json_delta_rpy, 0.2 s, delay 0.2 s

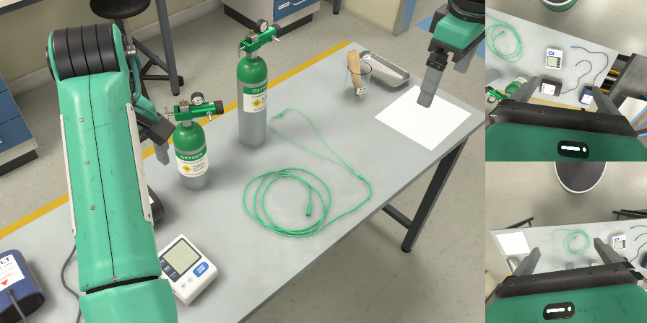R 440 -240 1295, 0 0 -100, 0 100 0, 110. L 681 216 1249, 0 0 -100, 0 100 0, 110. Base. Camera 265 391 1744, 48 -47 -74, -72 -70 -2

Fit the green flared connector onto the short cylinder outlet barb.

{"right": {"position": {"x": 0.7, "y": 0.5, "z": -0.2}}, "left": {"position": {"x": 1.0, "y": -0.1, "z": -0.7}}, "base": {"forward": 24.7, "left": 18.2, "turn_left": -1.9}}
